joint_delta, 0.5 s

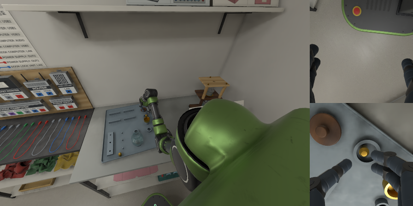R joints 31 28 93 24 -89 146, 599 -481 830, 0 0 -100, -99 -16 0, 30, tips 0 -24 146, 12 23 147, -12 23 147. L joints 0 -55 130 0 -108 0, 74 220 619, 12 0 -99, -99 0 -12, 126, tips 0 75 145, 12 -74 147, -12 -74 147. Torso joints 478. Base. Head -47 41. Camera 89 -63 1492, 52 -55 -65, -73 -68 0

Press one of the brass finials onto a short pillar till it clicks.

R504477473503545476501t500500500i500500500m500500500 B500500500
